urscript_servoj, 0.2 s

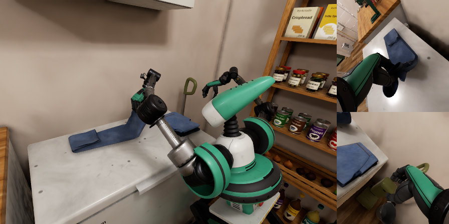R joints 132 78 -63 115 -83 93 -154, 482 -289 1042, 6 1 -100, 97 25 6, 46, tips 14 16 124, 21 77 126, 4 78 126, -12 78 122, -27 80 109. L joints 149 15 -114 61 101 -115 120, 629 166 992, -1 -10 -99, -4 -99 10, 5, tips 15 -37 124, 22 -58 125, 4 -56 125, -13 -52 121, -28 -53 109. Torso joints 81. Base. Camera -138 620 1420, 67 -60 -44, -64 -77 8
servoj([2.3032, 1.3571, -1.1017, 2.0126, -1.4484, 1.6301, -2.6925]) # right
rq_move(134) # right
set_thumb([0.014, 0.016, 0.124]) # right
set_index([0.021, 0.077, 0.126]) # right
set_middle([0.004, 0.078, 0.126]) # right
set_ring([-0.012, 0.078, 0.122]) # right
set_little([-0.027, 0.080, 0.109]) # right
servoj([2.6034, 0.2695, -1.9980, 1.0650, 1.7595, -2.0114, 2.0947]) # left
rq_move(242) # left
set_thumb([0.015, -0.037, 0.124]) # left
set_index([0.022, -0.058, 0.125]) # left
set_middle([0.004, -0.056, 0.125]) # left
set_ring([-0.013, -0.052, 0.121]) # left
set_little([-0.028, -0.053, 0.109]) # left
set_torso([0.081])
set_base([0.000, 0.000, 0.0000])

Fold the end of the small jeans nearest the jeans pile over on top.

servoj([2.3029, 1.3575, -1.1020, 2.0135, -1.4485, 1.6301, -2.6923]) # right
rq_move(133) # right
set_thumb([0.015, 0.016, 0.124]) # right
set_middle([0.004, 0.077, 0.126]) # right
set_ring([-0.012, 0.077, 0.122]) # right
servoj([2.6223, 0.3345, -1.9889, 1.0656, 1.7438, -2.0174, 2.0363]) # left
rq_move(255) # left
set_thumb([0.016, -0.050, 0.120]) # left
set_index([0.021, -0.052, 0.123]) # left
set_middle([0.004, -0.052, 0.124]) # left
set_ring([-0.013, -0.051, 0.121]) # left
set_little([-0.027, -0.053, 0.109]) # left
set_base([0.000, 0.000, -0.0002])
